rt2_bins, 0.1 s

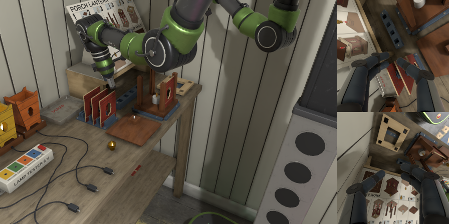R 516 -330 286, 27 21 -94, -62 79 0, 33, tips 0 -25 145, 12 25 147, -12 24 146. L 587 50 163, 30 -47 -83, -78 38 -50, 16, tips 0 17 145, 12 -16 146, -12 -16 146. Base. Camera -115 742 668, 44 -71 -55, -83 -56 6

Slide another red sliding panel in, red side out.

0 128 128 128 128 128 128 188 128 128 128 128 128 128 128 128 128 132 132 127 130 135 140 223 128 128 128 128 128 128 128 128 128 128 128 128
